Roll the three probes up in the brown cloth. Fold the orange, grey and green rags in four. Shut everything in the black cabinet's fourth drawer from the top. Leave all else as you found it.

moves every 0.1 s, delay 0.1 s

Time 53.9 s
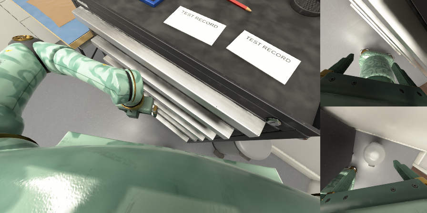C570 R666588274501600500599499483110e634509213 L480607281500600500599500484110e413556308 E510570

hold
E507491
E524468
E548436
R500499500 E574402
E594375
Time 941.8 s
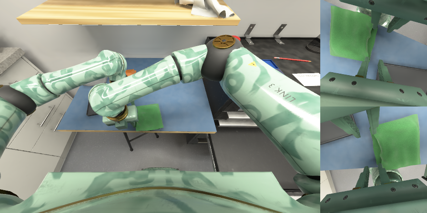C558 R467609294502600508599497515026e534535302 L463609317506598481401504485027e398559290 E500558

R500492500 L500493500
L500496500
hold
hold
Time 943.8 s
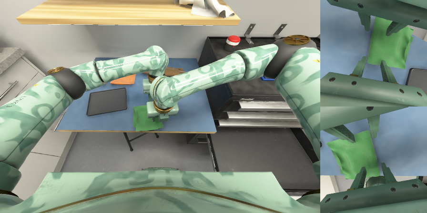C558 R500611302491599508599508515044e574537306 L495611322495597476401491485042e432556304 E500558

R500500500
hold
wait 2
R499502498499500500503 L500502499
R498504497499500500505 L500505499501500500500
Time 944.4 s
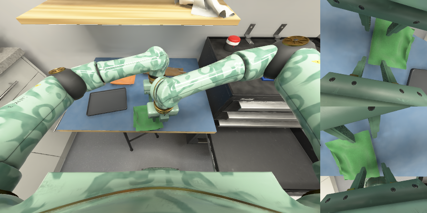C558 R500611302491599508599508515044e574537306 L495611322495597477401492485042e433556304 E500558

R498508497499501499500 L500508500
R499510497499501499500 L500510500501500500500
R499509498 L501509499501500500500e501510496
R499507499 L501506499
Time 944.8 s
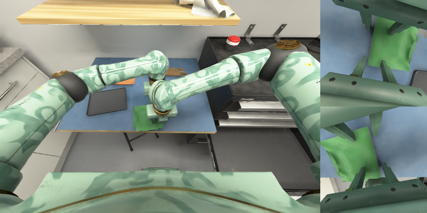C558 R500615301492600506599507514049e573539306 L495615322495597478401492485042e433558303 E500558

hold
hold
hold
R501500500 L499500500
L499501500
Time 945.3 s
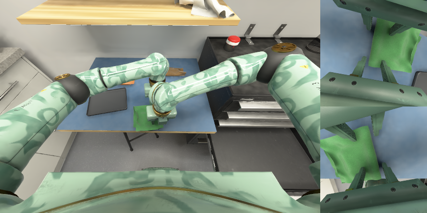C558 R499616301492600506599507514049e572541306 L495616322495597478401492485042e433560302 E500558

R500501499 L500502500
R500502499
R500502499 L500501499
R500501500 L500501499
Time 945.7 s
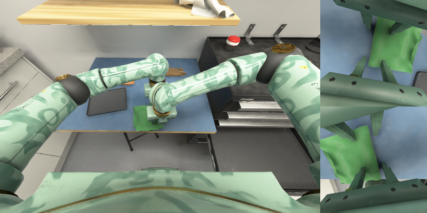C558 R500617301492600506599507514049e573541306 L495617323495597478401492485042e433561302 E500558

R500501500 L500502499
R500502500 L500502500
hold
R500501500
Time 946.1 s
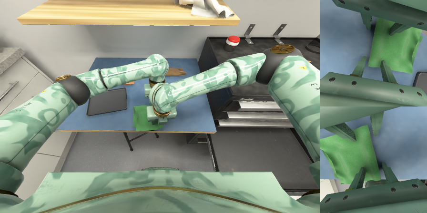C558 R500617301492599506599507514049e573542306 L495617323496598478401492485041e433561302 E500558

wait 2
L499502499500500501496
L498502499
L497502499500500502491
L496501499
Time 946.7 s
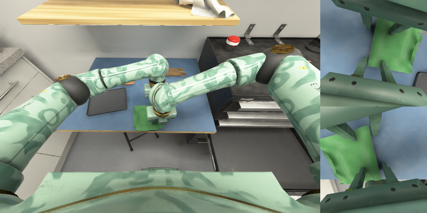C558 R499617301492600506599507514049e572542306 L495617323495598478401492485038e433561302 E500558

L496501499500500502493
L495502499499500502500
L496502499499500502496
L496502499
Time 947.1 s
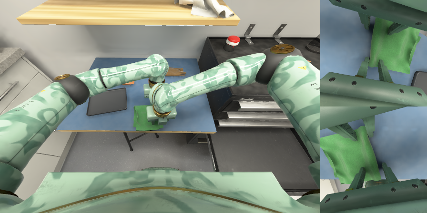C558 R499617301492600506599507514049e572542306 L494617322494597478402490485027e433560302 E500558

L496501499500500501495
L496501499500500502500
L497501499500500502496
L497502499
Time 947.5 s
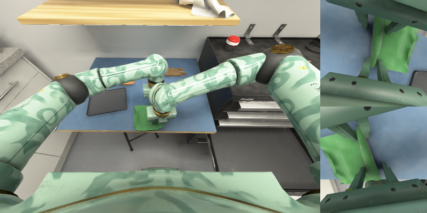C558 R500617301492600506599507514049e572542306 L493617322492597478402489485020e432560303 E500558

L497502499500500500496
L497501499
L497501499500500501493
L497502499500500501493
